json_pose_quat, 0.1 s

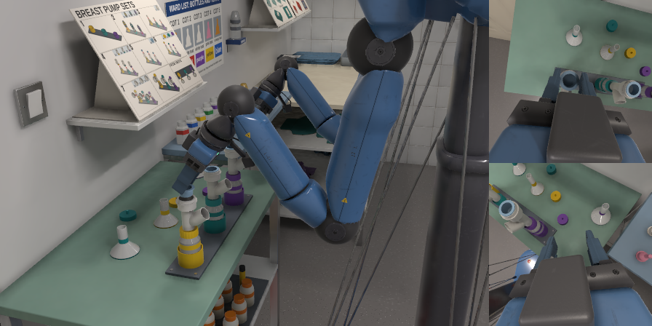R 491 -251 1006, 50 50 -71, 71 -71 0, 58. L 470 239 1034, 56 0 -83, 0 -100 -1, 38. Base. Camera 44 1126 1485, 28 -88 -39, -95 -30 -2
{"right": {"position": [0.491, -0.251, 1.006], "rotation": [0.145, -0.854, -0.354, -0.354], "gripper": 0.058}, "left": {"position": [0.470, 0.239, 1.034], "rotation": [0.002, -0.956, 0.002, -0.293], "gripper": 0.038}, "base": [0.000, 0.000, 0.000]}

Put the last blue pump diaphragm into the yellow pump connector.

{"right": {"position": [0.490, -0.251, 1.006]}, "left": {"position": [0.470, 0.239, 1.031], "gripper": 0.034}}
